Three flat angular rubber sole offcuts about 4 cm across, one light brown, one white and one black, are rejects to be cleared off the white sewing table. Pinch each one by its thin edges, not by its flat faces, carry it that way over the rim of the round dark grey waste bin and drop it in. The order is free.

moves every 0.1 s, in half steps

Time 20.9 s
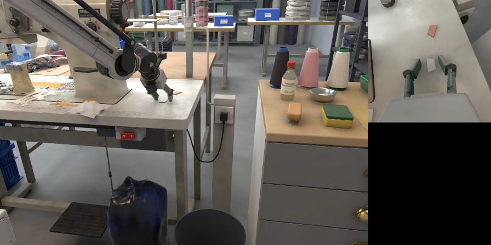C524 R477599536519576562595500470048e393486423

R500504500500500500490
hold
hold
R500504500498500501490
R501504502498500501461
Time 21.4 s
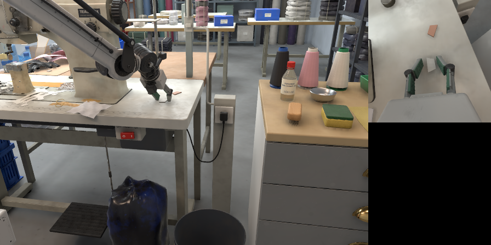C524 R477599536519576562595500470035e393486422

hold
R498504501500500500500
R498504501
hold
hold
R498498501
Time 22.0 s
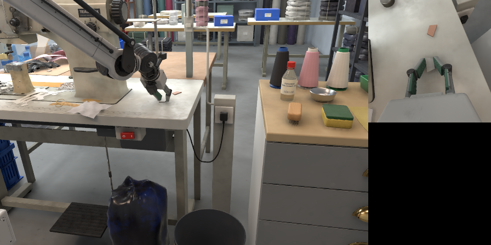C524 R477599536519576562595500470022e393486422

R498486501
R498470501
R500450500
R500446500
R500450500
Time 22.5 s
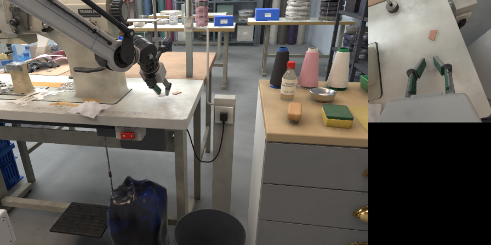C524 R477592536519577561595500470023e391483420

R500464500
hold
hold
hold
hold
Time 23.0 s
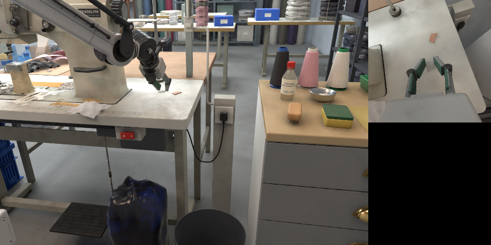C524 R477589536519576562595500470024e389482419

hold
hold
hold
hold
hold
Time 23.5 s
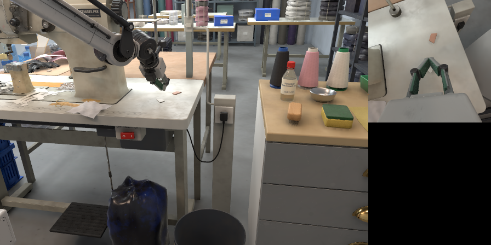C524 R477589536519576562595500470000e389482419

R500500500500500500540
R500500500500500500540
R500500500500500500540
R500500500500500500540
R500500500500500500533
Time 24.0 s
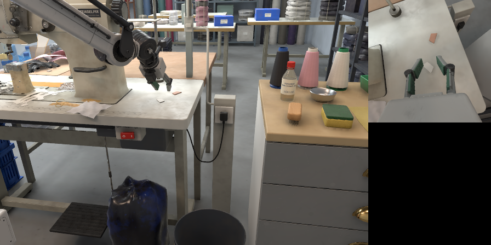C524 R477589536519576562595500470046e389482419

hold
hold
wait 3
R500500500500500500540
R500500500500500500540
R500500500500500500540
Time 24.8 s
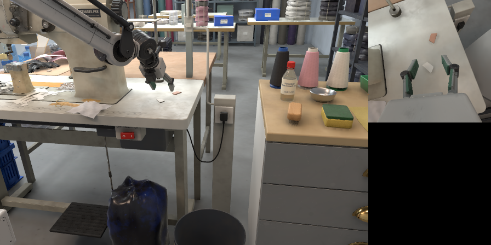C524 R477589536519576562595500470070e389482419

R500500500500500500540
R500500500500500500532
hold
hold
hold
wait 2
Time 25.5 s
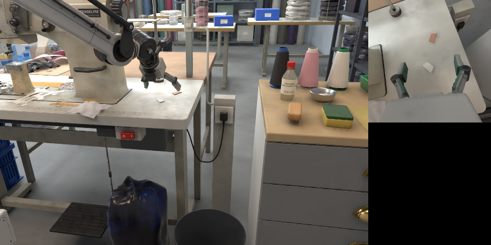C524 R477589536519576562595500470115e389482419

R500502500500494500460
R497502500500488500460
R496504501500476500460
R493506501500466500460
R494508502500456500460
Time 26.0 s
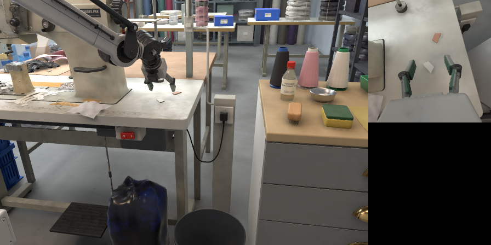C524 R477589536511577563599500483070e391483419

R493508501500450500471
R493508501500448500500
R494508500500448500500
R493506501500448500500
R493508501501450502500
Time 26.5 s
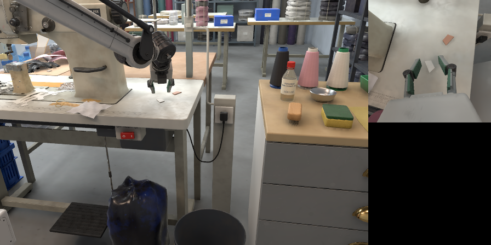C524 R475591536491577563599499515048e398488421

R493506498500454503500
R494506500501458502500
R494506500500468500500
R496506501500478500500
hold
